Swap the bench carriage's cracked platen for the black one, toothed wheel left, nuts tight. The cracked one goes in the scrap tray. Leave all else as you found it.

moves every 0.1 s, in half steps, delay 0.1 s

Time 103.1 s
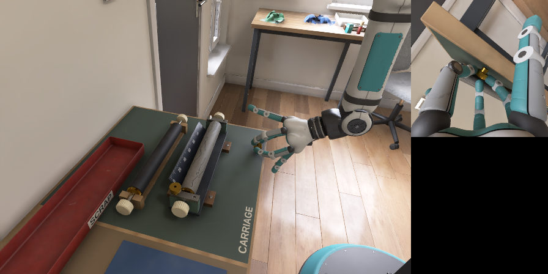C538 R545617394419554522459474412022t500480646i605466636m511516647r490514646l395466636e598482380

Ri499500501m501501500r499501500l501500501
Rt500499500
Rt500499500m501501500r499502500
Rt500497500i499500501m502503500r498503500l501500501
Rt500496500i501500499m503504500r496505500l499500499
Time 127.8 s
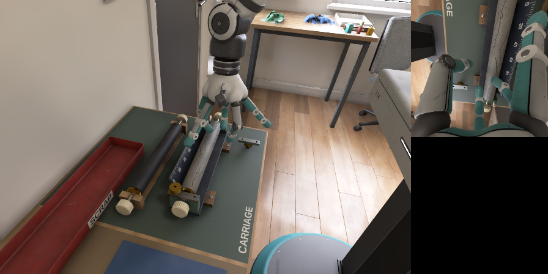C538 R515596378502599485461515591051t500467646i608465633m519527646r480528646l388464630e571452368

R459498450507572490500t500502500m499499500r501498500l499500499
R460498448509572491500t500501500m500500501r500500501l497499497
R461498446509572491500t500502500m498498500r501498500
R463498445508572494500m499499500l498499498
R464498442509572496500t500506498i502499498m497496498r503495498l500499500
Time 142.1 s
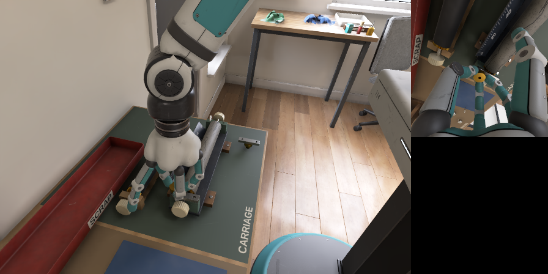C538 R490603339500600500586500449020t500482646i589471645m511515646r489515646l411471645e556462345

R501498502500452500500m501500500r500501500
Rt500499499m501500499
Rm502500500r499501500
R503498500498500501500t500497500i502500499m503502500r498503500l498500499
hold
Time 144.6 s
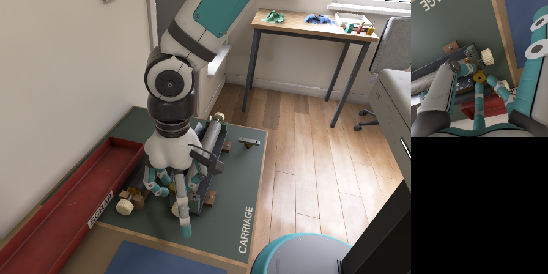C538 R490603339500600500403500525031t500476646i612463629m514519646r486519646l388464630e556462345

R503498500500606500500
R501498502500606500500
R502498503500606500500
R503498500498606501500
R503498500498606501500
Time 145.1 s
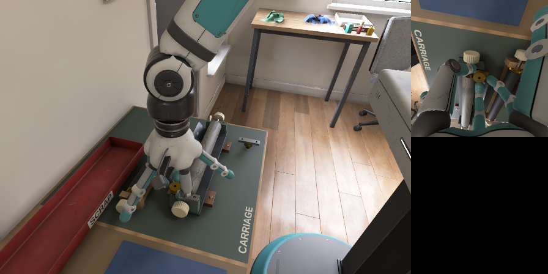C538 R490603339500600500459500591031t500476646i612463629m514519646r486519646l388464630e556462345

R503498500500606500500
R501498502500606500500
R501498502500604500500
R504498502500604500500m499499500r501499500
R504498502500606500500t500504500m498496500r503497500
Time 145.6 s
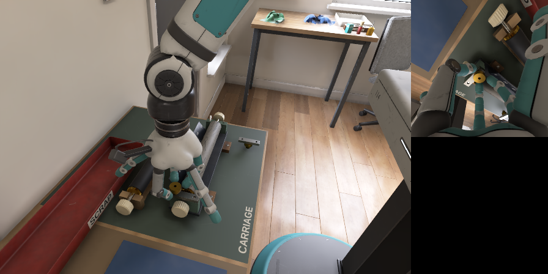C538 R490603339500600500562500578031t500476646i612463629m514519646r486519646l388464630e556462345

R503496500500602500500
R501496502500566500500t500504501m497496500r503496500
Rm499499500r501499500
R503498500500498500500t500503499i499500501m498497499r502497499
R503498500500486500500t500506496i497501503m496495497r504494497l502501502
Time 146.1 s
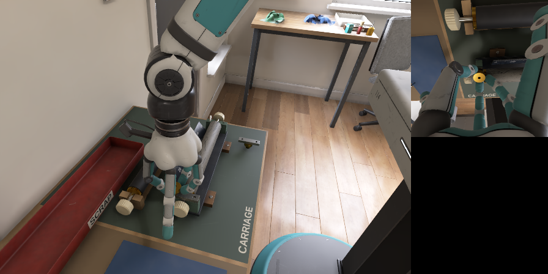C538 R490603339500600500595500530023t500480647i612463629m511515647r489516647l388464630e556462345

R501500502500454500500t500509494i495502505m494492495r506492495l506502505
R501498502500416500500i494502505r505493495l508502507
R503498500498398501500t500509496i494502505m495492496r506493496
R503498500498396501500i494502505l506502505
R503496500501394502500i494502504
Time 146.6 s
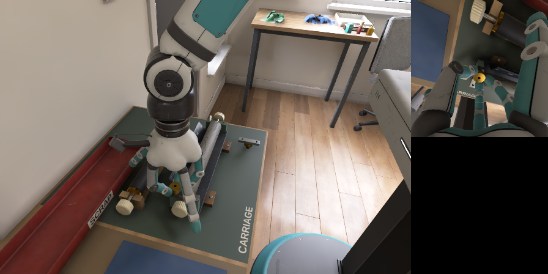C538 R490603339500600500566500575020t500482645i606465635m510514646r490514646l395466636e556462345

R503498500501394502500t500509495i494502504l504501503
R503498500500394500500i494502504
R501498502500396500500i493502504m495492495r505493495
R503498500500396500500i493502504
R503498500500394500500i493502504
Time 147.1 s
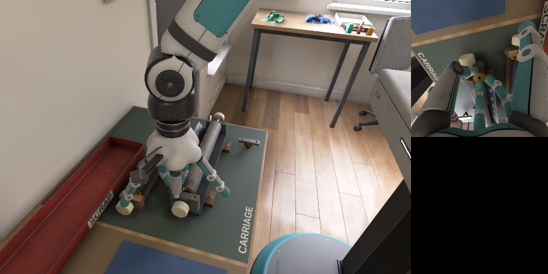C538 R490603339500600500474500597020t500482646i597468641m510514646r490514646l400467640e556462345

R503498500500394500500
R503498500500394500500
R504498502500394500500i498501501r506493496
R504498502500396500500
R503498500500396500500
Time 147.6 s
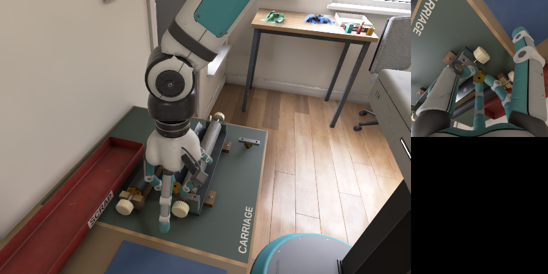C538 R490603339499600500405499531020t500482646i590470645m510514646r490514646l400467640e556462345

R501498502500394500500
R502498503500394500500
R504498502500396500500
R503498500500396500500
R501498502500394500500
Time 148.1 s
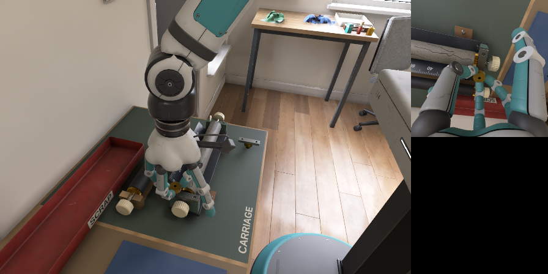C538 R490603339500600499421499438020t500482646i590471645m510514646r490514646l400467640e556462345

R501498502501394502500
R501498502501394502500
R502498503500394500500
R501498502500394500500
R501498502501396502500
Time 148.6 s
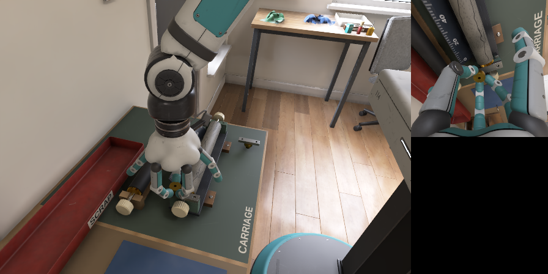C538 R490603339500600499518499402020t500482646i590471645m510514646r490514646l400467640e556462345

R501498502501396502500
R501498502500394500500t500508496m496492495
R501498502500394500500t500504498m498496498r502496498
R501498502500394500500t500500499m500500501r500500501
R501498502500418500500t500499500m500501500r500501500
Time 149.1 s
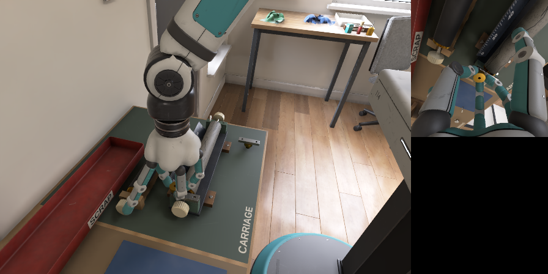C538 R490603339500600500588500452020t500482646i590471645m511515646r490515646l400467640e556462345

R501498502498460501500
Rt500499500m501500499r500501499
Rt500498500m501500499r500501499
Rt500497500m502501499r499502499
Rt500498500r499502500
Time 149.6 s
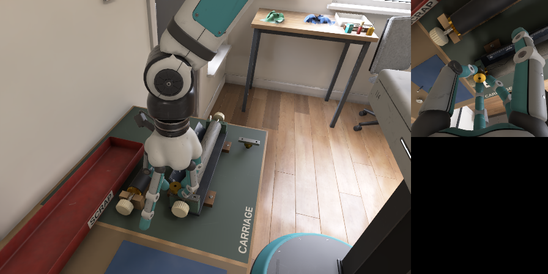C538 R490603339500600499599500488025t500480646i590471645m512517646r488516646l400467640e556462345

R503498500500508500500m501501500
R503498500500544500500i511496494m501502501r499502501l494498495
R504498502500584500500t500499501i513496492l491497493
R504498502500602500500i513496492r499501500l493498495
R501498502500606500500t500499501i512496491m501501500
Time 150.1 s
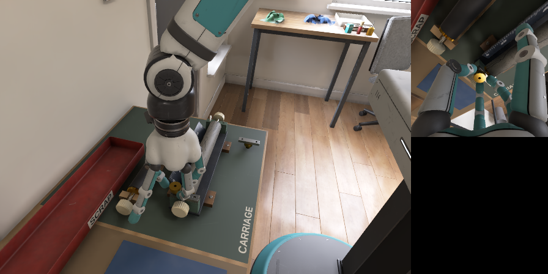C538 R490603339500600500586500448030t500477646i600468640m513519646r487519647l396466637e556462345

R501498502500606500500t500499500i511496492l495499496
R503498500500606500500r499500500l494498495
R503498500500606500500i504499496
R503498500500606500500l497499497
R501498502500606500500i503499498
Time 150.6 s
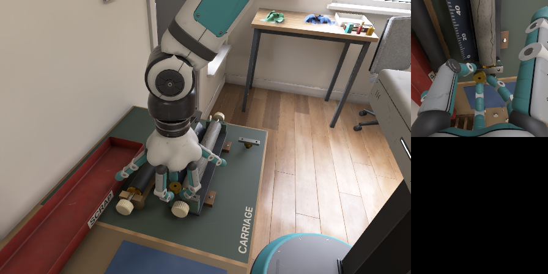C538 R490603339500600500503500400032t500476646i610464631m514520646r486519646l389464631e556462345

R501498502500606500500
R503498500500606500500i503499497l497499497
R503498500500606500500
R503498500498606501500
R501498502498606501500
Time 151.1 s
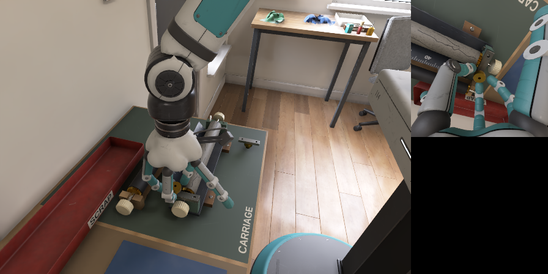C538 R490603339500600500424500435032t500476646i613463629m514520646r486519646l389463630e556462345

R502498503499606498500
R502498503499606498500
R503498500500606500500
R503498500500606500500
R503498500500606500500
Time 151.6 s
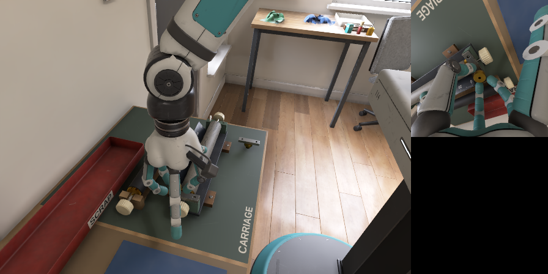C538 R490603339500600500408500538032t500476646i613463629m514520646r486519646l388463630e556462345

R501498502500606500500
R501498502500606500500
R503498500500606500500
R503498500501606502500
R503498500501606502500
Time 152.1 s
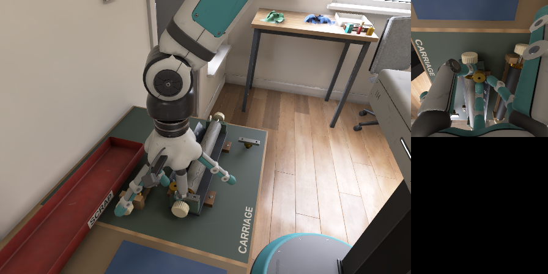C538 R490603339500600500472500596032t500476646i613463629m514520646r486519646l388463630e556462345

R501498502498606501500
R502498503498606501500
R504498502500606500500l499500499
R503498500500606500500t500504500m498497500r502497500
R503498500500606500500t500505500m498496500r503496500
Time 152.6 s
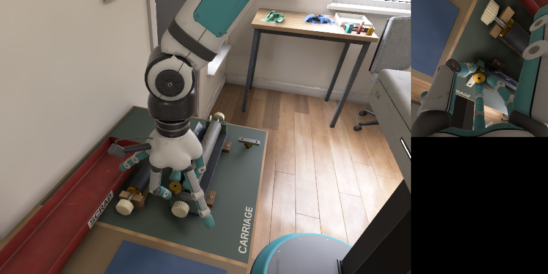C538 R490603339500600500573500568032t500476646i613463629m514520646r486519646l389464630e556462345

R501498502500578500500t500505500m497496500
Rt500504500m497496500r503497500
R503498500500502500500t500502499i499500501m499499499r501499499l499500499
R503498500500492500500t500506496i495502504m497496497r503495497l501500501
R503498500500466500500t500509494i494502505m495494495r505493495l504501504
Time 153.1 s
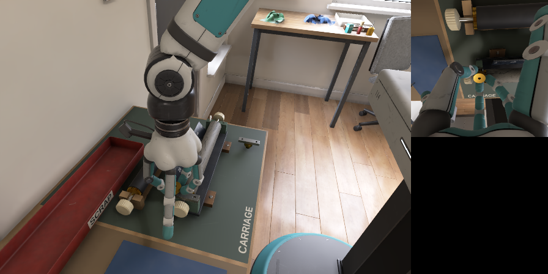C538 R490603339500600500595500531022t500481647i613463629m511516647r489516647l389464631e556462345

R501498502500426500500i494502505l506502505
R503496500500402500500t500509495i494502505m496493496r505493496l507502505
R503496500498396501500t500509496i494502505l506502505
R503496500498394501500i494502504l506502504
R504496502500394500500i494502504l506502504
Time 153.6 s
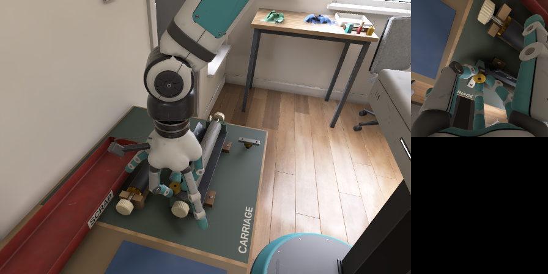C538 R490603339500600500556500583020t500482645i604466637m511515645r489515646l397466638e556462345

R504496502500394500500i493502504
R501496502500394500500i493502504r505494496l504502502
R501496502500396500500i493502504l504501502
R503496500500396500500i493502503l504501502
R503498500498394501500i495502503m495494497l504501502
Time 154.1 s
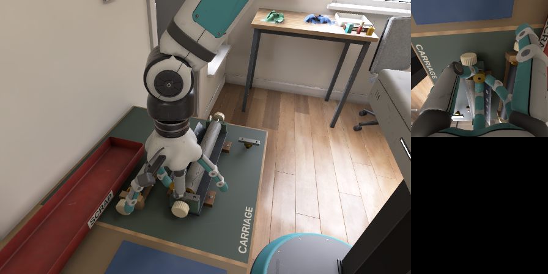C538 R490603339500600500452500588020t500482646i593470643m511515645r489515646l405469643e556462345

R501498502498394501500
R502496503501396502500
R502496503501394502500r506493496l503501501
R501498502500394500500
R501498502500396500500
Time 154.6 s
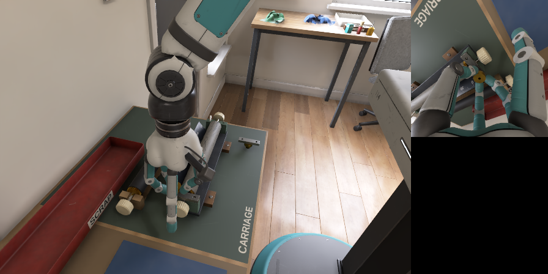C538 R490603339500600500402500518020t500482646i589471645m511515646r489515646l409470645e556462345

R501496502500396500500
R501498502500394500500
R501498502500394500500
R503498500501394502500
R503498500501394502500
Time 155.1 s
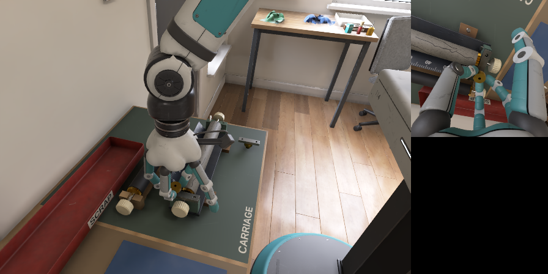C538 R490603339500600500431500428020t500482646i589471645m511515646r489515646l411471645e556462345

R501498502500396500500
R501498502500396500500
R503498500500394500500
R503498500500394500500
R501498502500394500500
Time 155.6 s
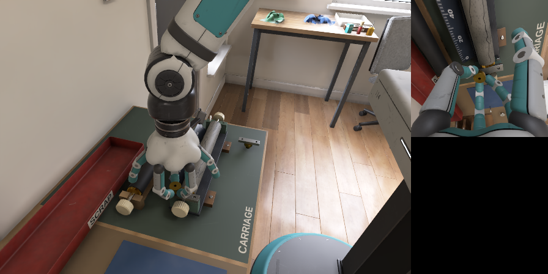C538 R490603339500600500522500402020t500482646i589471645m511515646r489515646l411471645e556462345

R501498502500394500500
R503498500500396500500t500505497m497496497r503496497
R503498500498396501500t500501500m500499500r501499500
R503498500498408501500t500499500m500501500r500501500
R501498502501446502500m500501500r500501500
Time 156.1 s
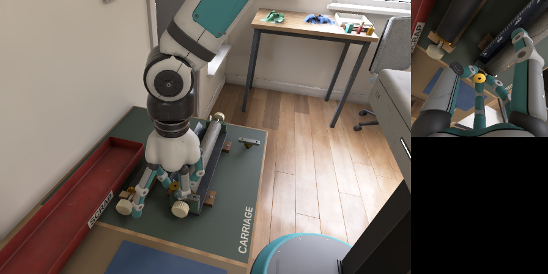C538 R490603339500600500594500465021t500482646i589471645m511515646r489515646l411471645e556462345

Rt500499500m501501500r500501500
Rr499501500
R504498502t500497500m502502500r498503500
R504498502500506500500
R503498500500540500500i508497496l492497496
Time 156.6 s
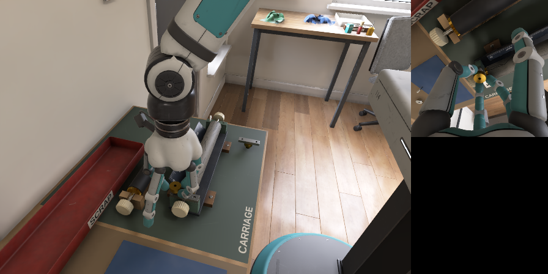C538 R490603339500600500599500488026t500480646i589471645m512517646r488517646l411471645e556462345

R501498502498580501500t500498500i513496492l487496492
R501498502498602501500i513496492l487496492
R503496500499606498500i512496491l487496491
R503498500499606498500i512496491
R501498502500606500500l493498495
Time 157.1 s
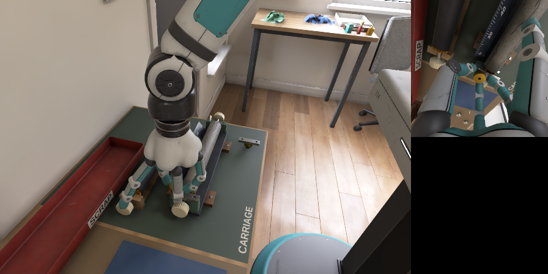C538 R490603339500600500568500427031t500477646i603467637m514519646r486519646l397466637e556462345

R502498503500606500500i505498495l494498496
R503498500500606500500i502499498l496499496
R503498500500606500500
R503498500500606500500l498500498
R501498502500606500500l496499496
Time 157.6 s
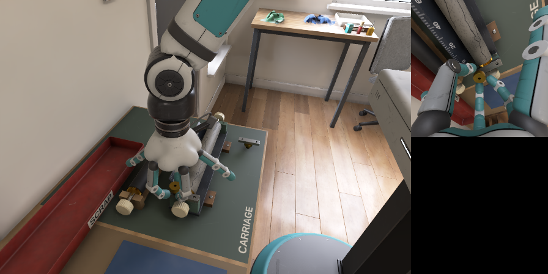C538 R490603339500600500466500406031t500476646i613463629m514519646r486519646l391465632e556462345

R501498502500606500500l496499496
R501498502500606500500l496498496
R503498500500606500500
R503498500498606501500
R504498502498606501500l499500498
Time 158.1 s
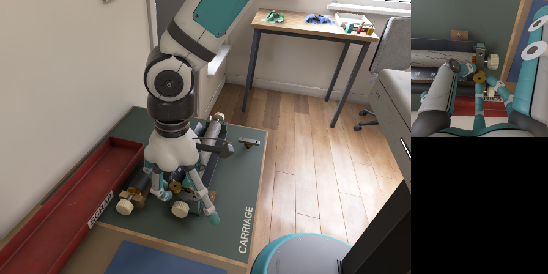C538 R490603339500600500405500468031t500476646i613463629m514519646r486519646l388464630e556462345

R502498503500606500500
R501498502500606500500l499500499
R503498500500606500500l496499496
R503498500500606500500l496499496
R503498500498606501500
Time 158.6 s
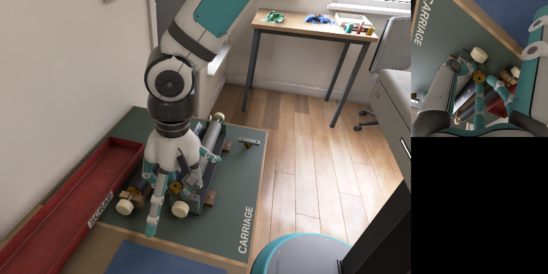C538 R490603339500600500422500562031t500476646i613463629m514519646r486519646l390464631e556462345

R501498502498606501500l497499497
R502496503500606500500
R501498502500606500500
R503498500500606500500
R503498500500606500500
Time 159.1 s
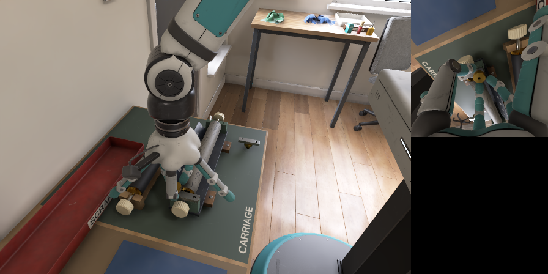C538 R490603339500600500510500599031t500476646i613463629m514519646r486519646l389464631e556462345

R503498500500606500500l499499499
R503498500498606501500t500503500m498497500r502497500
R501498502498606501500t500504500m497496500r503496500
R502498503500580500500t500505500m497496500r503496500l499500499
R503498500500538500500t500501500m500499500r500499500
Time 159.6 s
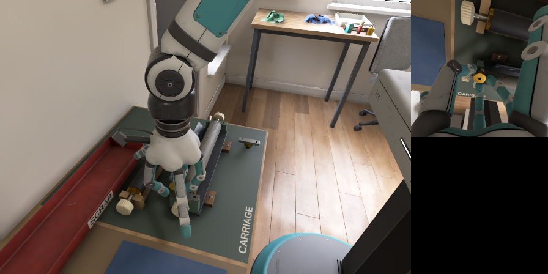C538 R490603339500600499589501545026t500479646i613463629m512517647r488517647l388463630e556462345

R503498500500506500500t500503498i499500501m498497498r502497498
R503498500500492500500t500507496i496501504m496495496r504495496l502501502
R501498502500468500500t500506497i494502505l506502505
R501496502500430500500i493502506l508502506
R503496500500404500500t500506497i494502505l507502505
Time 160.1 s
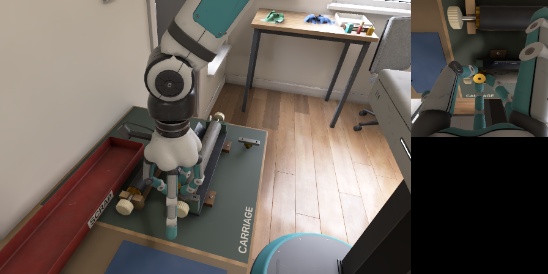C538 R490603339500600500592500540021t500482646i609464632m511515646r489515646l391465633e556462345

R503496500501398502500t500507496i494502505m496494497r505495497l506502505
R503496500501396502500t500508496i494502505r505494497l506502504
R501496502500396500500m495493496r506494496l506502504
R501496502499396498500t500508496
R502496503500396500500l504501502
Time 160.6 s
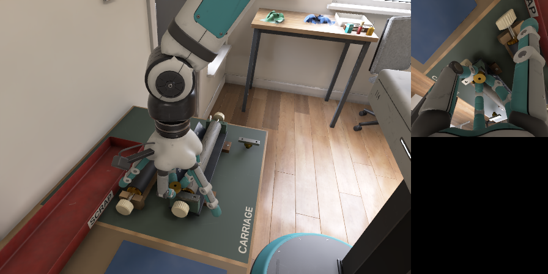C538 R490603339500600500513500599020t500482645i600467640m511515646r489514646l403468641e556462345

R504496502498396501500
R503496500500396500500l504501502
R501498502500396500500l504501502
R503498500500396500500
R503496500500396500500
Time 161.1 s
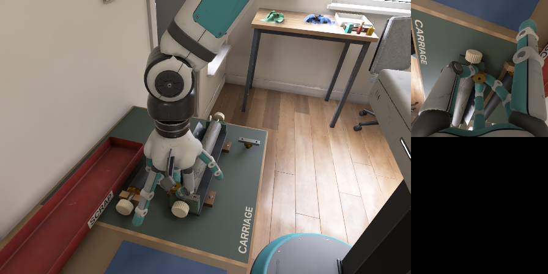C538 R490603339500600500425500566020t500482645i600467640m511514646r489514646l408470644e556462345

R501496502500396500500l502501501
R501498502500396500500
R504498502500396500500
R503498500500396500500
R501496502500396500500
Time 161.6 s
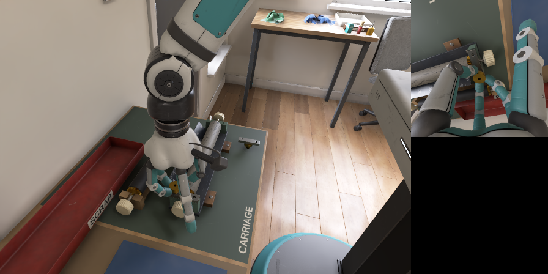C538 R490603339500600500401500484020t500482645i600467640m511514646r489515646l410471645e556462345

R501498502500396500500
R503498500498396501500
R503498500498396501500
R502498503501396502500
R502498503501396502500
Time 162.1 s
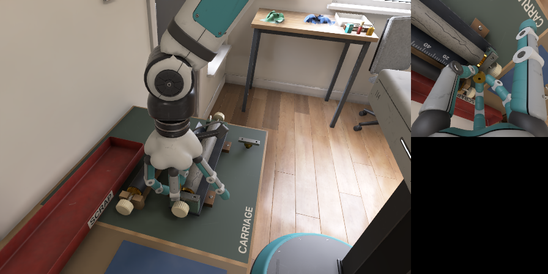C538 R490603339500600499458499409020t500482645i600467640m511514646r490515646l410471645e556462345

R503496500500398500500
R503496500500420500500
R501498502500460500500
hold
hold
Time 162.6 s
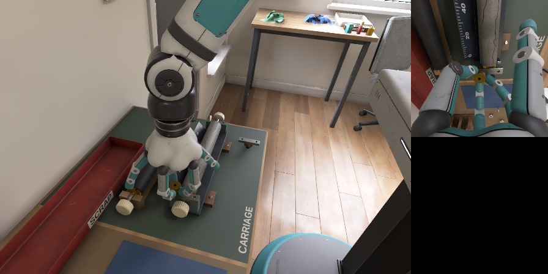C538 R490603339500600500532500405020t500482645i600467640m511514646r490515646l410471645e556462345

hold
hold
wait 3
R502482503
R504470502500504500500
R513470501500522500500
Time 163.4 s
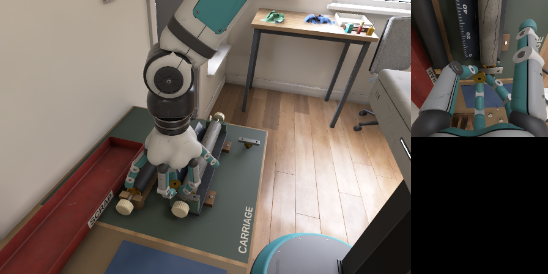C538 R490601339500600500531500405020t500482645i600467640m511514646r490515646l410471645e556462345

R526480499500544500500
R535490497500562500500
R539496496500574500500
R539498496500578500500
R542498497500580500500
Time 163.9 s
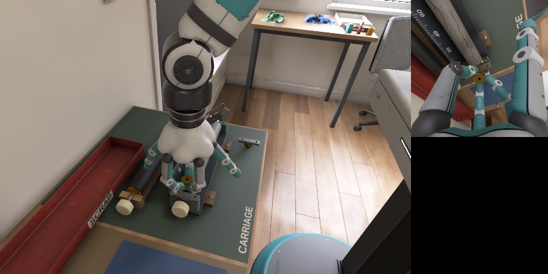C538 R498598338500600500480500402020t500482645i600467640m511514646r490515646l410471645e562457345

R543498498500580500500
R543500498499580498500
R543500498499578498500
R543500498500578500500
R543500498500580500500
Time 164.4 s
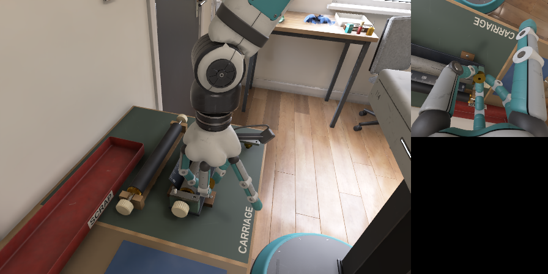C538 R510598337500600500415500447020t500482645i600467640m511514646r490515646l410471645e568452345

R544502500500580500500
R543510501500580500500m494494496r504493496
R542522500500576500500
R537546500500562500500
R527566500500546500500
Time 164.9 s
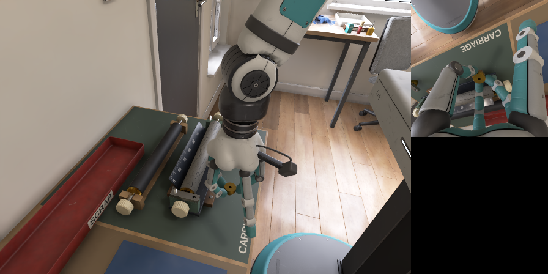C538 R521604337500600500401500514020t500482645i600467640m511514646r489514646l410471645e569452344

R514570502498524501500
R506562501498508501500
R503542500
R503522500
R501512502
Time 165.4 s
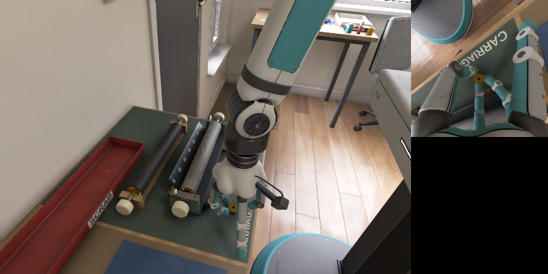C538 R522618337500600500403500526020t500482645i600467640m511514646r489514646l410471645e559460343

R501506502
hold
R504500502
hold
hold
Rr506494496
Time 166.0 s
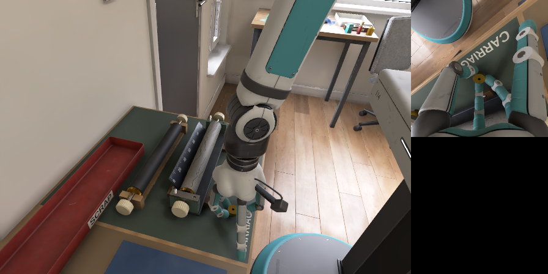C538 R522619337500600500403500525020t500482645i600467640m511514646r489514646l410471645e557461342

hold
hold
Rt500504498m497497498r503497498
Rt500499500m499500500r499500500
Rm500501500
Rm500501500r499500500
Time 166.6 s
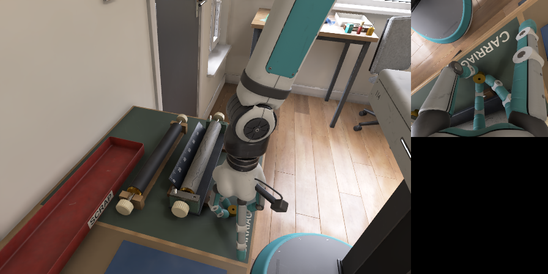C538 R522619337500600500403500525022t500481646i600467640m511515646r488515646l410471645e557461342

Rt500499500m501501500r500501500
Rm501501500r500501500
Rt500497500m502502500r499503500
Rt500498500r499502500
Rt500498500i505498496m502502500r499502500l491497495
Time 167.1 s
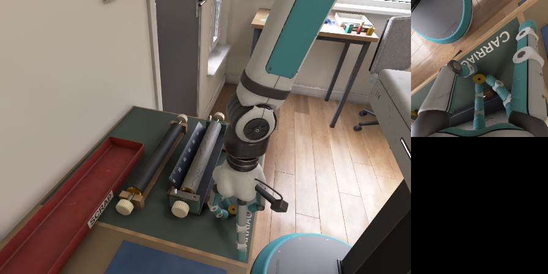C538 R522620337500600500403500525027t500478646i600467640m513517646r487517646l410471645e557461342

Ri507498495m501502500r499502500l487496492
R501486502t500498501i507498495m501503501r498503501l486495491
R501466502t500498501i506498495l487496491
R501444502t500496500i505499496m502503500r498503500l489497492
R500426500t500497500i505499495m502502500r499502500l493498494
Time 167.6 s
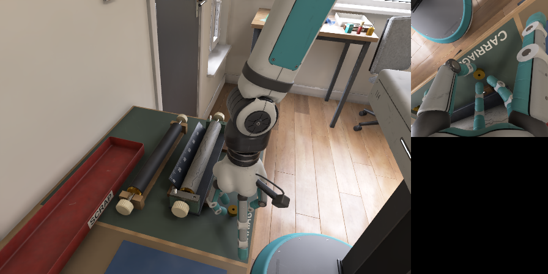C538 R522615337500600500403500525033t500476647i608465634m514520647r485520647l392465634e560459343

R493426500502504499500t500497500i504499496m502502500r499502500
R484442502503506498500t500497500i503499497m502503500r498503500l498499498
R474462501503508498500t500497500i502499498m502503500r498503500l497499497
R470478502504510499500t500495500m503504500r497504500l498499498
R468490503506512498500t500497500i504499496m502502500
